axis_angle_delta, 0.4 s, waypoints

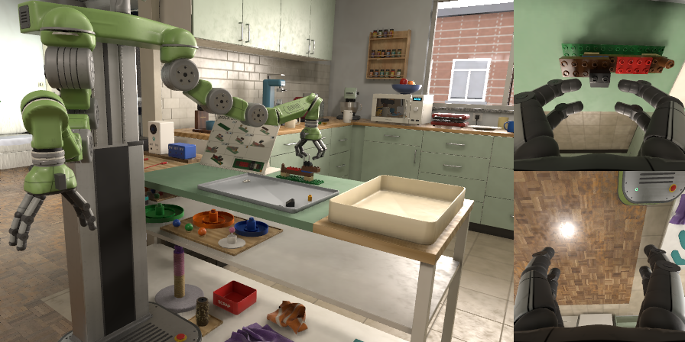R 353 -393 97, 0 0 -100, 0 100 0, 126, tips 18 -74 147, 18 74 147, -18 74 147, -18 -74 147. L 305 775 102, -2 5 -100, -100 -2 2, 47, tips 18 31 131, 18 -31 131, -18 -31 131, -18 31 130. Base. Camera 1162 -743 407, -59 78 -21, 79 61 3

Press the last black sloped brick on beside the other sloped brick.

right position: 0.0 0.0 0.0; rotation: 0.76 -0.65 0.02 0.1
left position: 6.6 -14.0 -1.0; rotation: 0.11 -0.10 -0.99 20.9; gripper: 4.7; thumb: 0.0 0.0 0.0; index: 0.0 0.0 0.0; middle: 0.0 -0.1 0.0; ring: 0.0 0.1 0.0
base: 0.0 0.0 0.0
